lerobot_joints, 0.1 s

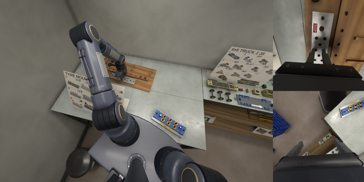R joints -16 -3 -39 97 -21 77 -4, 331 -430 1158, 1 0 -100, 29 96 0, 110. L joints 43 46 8 96 -41 33 -79, 406 449 812, 0 0 -100, 96 26 0, 24. Torso joints 582. Base. Head 35 61. Camera 26 37 1577, 39 27 -88, 57 -82 0
{"right_j1.pos": -15.7, "right_j2.pos": -3.0, "right_j3.pos": -39.5, "right_j4.pos": 97.0, "right_j5.pos": -20.6, "right_j6.pos": 77.2, "right_j7.pos": -3.6, "right_grip.pos": 100, "left_j1.pos": 43.1, "left_j2.pos": 45.7, "left_j3.pos": 7.7, "left_j4.pos": 95.9, "left_j5.pos": -41.3, "left_j6.pos": 32.8, "left_j7.pos": -79.0, "left_grip.pos": 22, "t1.pos": 581.6, "forward.pos": 0.0, "left.pos": 0.0, "turn_left.pos": 0.0, "pan.pos": 34.6, "tilt.pos": 61.5}

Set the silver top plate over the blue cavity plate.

{"right_j1.pos": -15.7, "right_j2.pos": -3.0, "right_j3.pos": -39.5, "right_j4.pos": 97.0, "right_j5.pos": -20.6, "right_j6.pos": 77.3, "right_j7.pos": -3.6, "right_grip.pos": 100, "left_j1.pos": 43.0, "left_j2.pos": 45.9, "left_j3.pos": 7.5, "left_j4.pos": 95.9, "left_j5.pos": -41.4, "left_j6.pos": 32.6, "left_j7.pos": -78.9, "left_grip.pos": 22, "t1.pos": 581.6, "forward.pos": 0.0, "left.pos": -0.1, "turn_left.pos": 0.0, "pan.pos": 34.4, "tilt.pos": 61.4}
